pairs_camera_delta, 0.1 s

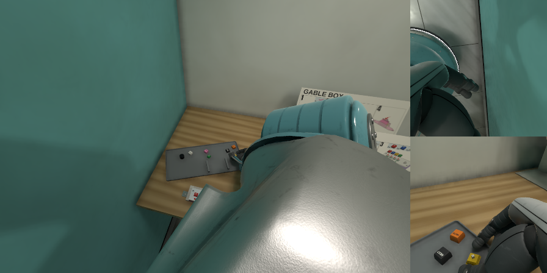R 145 87 833, -45 7 89, 77 -48 42, 15, tips 15 26 124, 15 68 125, 7 44 74. L -284 617 408, -38 -51 77, -12 -80 -58, 96, tips 15 12 123, 21 -106 124, 4 -106 125. Base. Head -58 48. Camera 695, 0 -67 -74

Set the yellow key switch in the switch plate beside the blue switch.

R: position x=+0 y=+0 z=+0 grip=-2 thumb thumb_x=+0 thumb_y=+2 thumb_z=+0 index index_x=+0 index_y=-2 index_z=+0 middle middle_x=+0 middle_y=+0 middle_z=+0 | L: position x=+0 y=+0 z=+0 | head pan=+0.2 tilt=+0.0
